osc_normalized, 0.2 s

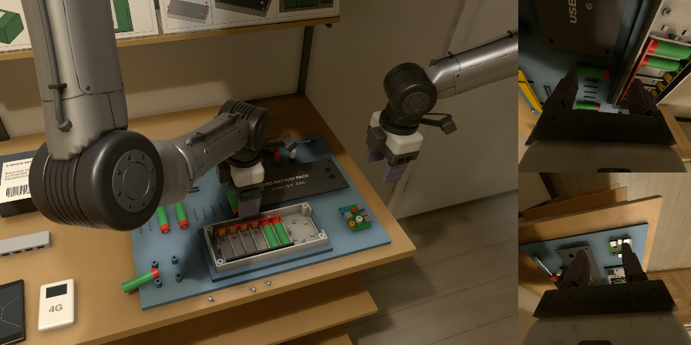R -3 -236 123, 0 0 -100, -100 -1 0, 51. L 48 39 70, 0 0 -100, -100 -1 0, 78. Base. Camera -503 213 688, 67 -25 -69, -31 -95 4

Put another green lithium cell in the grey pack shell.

[0.000, 0.000, 0.000, 0.000, 0.000, 0.000, -0.08, 0.102, 0.043, -0.032, -0.001, -0.001, -0.013, -0.65, 0.000, 0.000, 0.000]
